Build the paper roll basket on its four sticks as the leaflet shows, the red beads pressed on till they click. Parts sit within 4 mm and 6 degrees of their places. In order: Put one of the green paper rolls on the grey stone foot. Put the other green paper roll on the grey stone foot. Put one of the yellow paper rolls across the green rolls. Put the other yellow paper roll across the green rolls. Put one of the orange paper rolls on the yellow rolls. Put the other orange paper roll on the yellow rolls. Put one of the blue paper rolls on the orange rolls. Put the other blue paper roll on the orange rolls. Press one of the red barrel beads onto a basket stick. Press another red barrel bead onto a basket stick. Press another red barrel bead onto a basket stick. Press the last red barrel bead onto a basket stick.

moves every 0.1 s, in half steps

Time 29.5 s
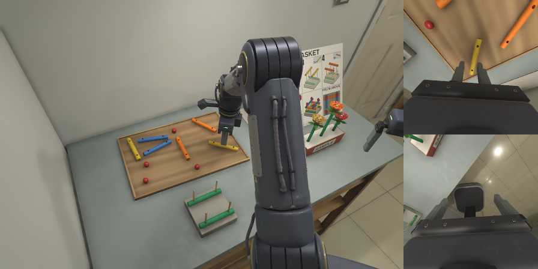C547 R630631363500600500596500472110e647541293 L525672409500600500522500598029e530560349

L506522519502522501500
L502510505
L501504498500502500500
hold
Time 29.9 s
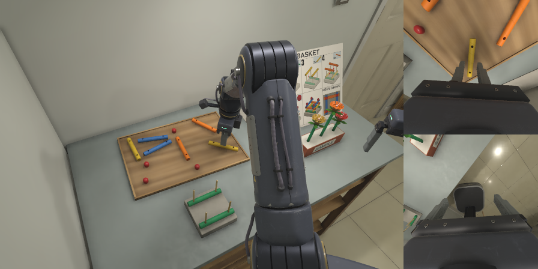C547 R630631363500600500596500472110e647541293 L525674410500600500529501596029e530563352

L501498498
L501498498
L501508498
L501522498
L501532498
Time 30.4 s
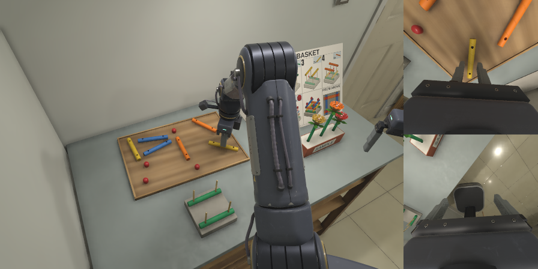C547 R630631363500600500596500472110e647541293 L526677410500600500528500596029e530564353

L501536498
L499526497
L499516497
hold
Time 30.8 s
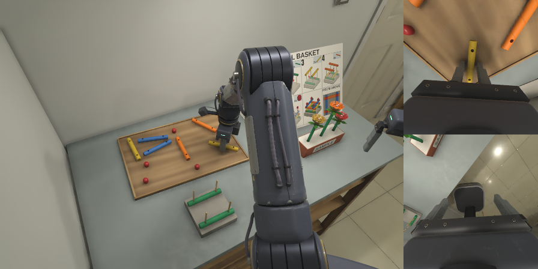C547 R630631363500600500596500472110e647541293 L525683410500600500528500596029e530568356

L501500498
L501498498500500500496
hold
hold
hold
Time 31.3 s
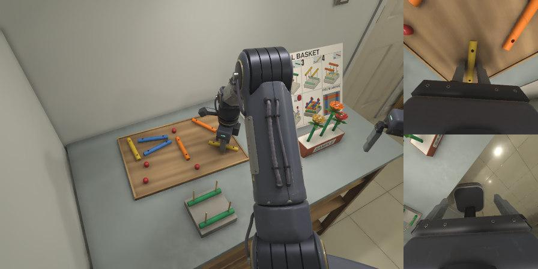C547 R630631363500600500596500472110e647541293 L525683410500600499528501596025e530568356

L501498498502500501496
hold
L501496498500500500496
hold
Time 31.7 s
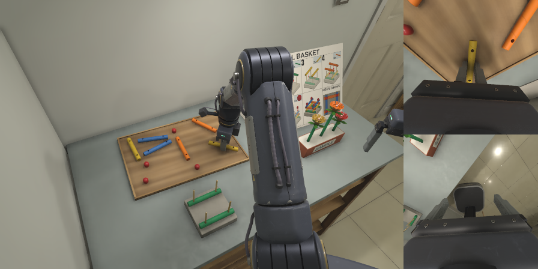C547 R630631363500600500596500472110e647541293 L526683410499600500528500596017e530568356

L501498498501500498496
hold
L501498498500500500496
hold
